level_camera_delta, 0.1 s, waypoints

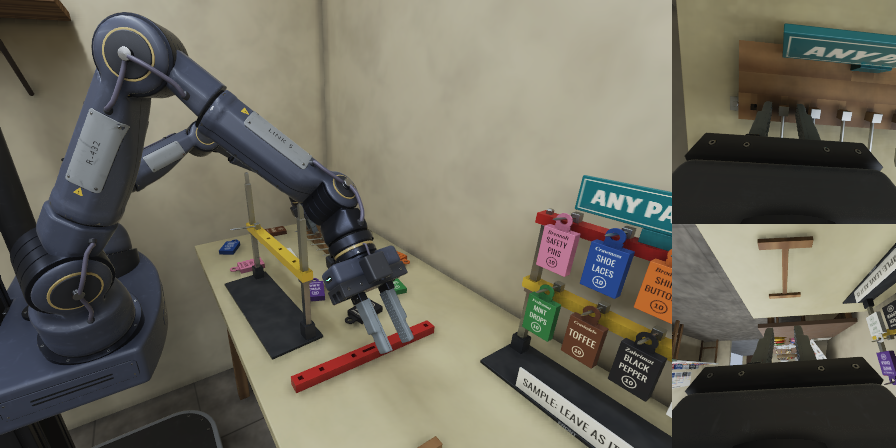R 73 331 386, 38 71 -59, 84 -1 54, 29. L -101 518 1225, 29 94 16, 49 0 -87, 34. Base. Camera 559, -1 38 92, 100 2 0

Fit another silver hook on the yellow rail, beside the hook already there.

L500500500500500500466 B499500500
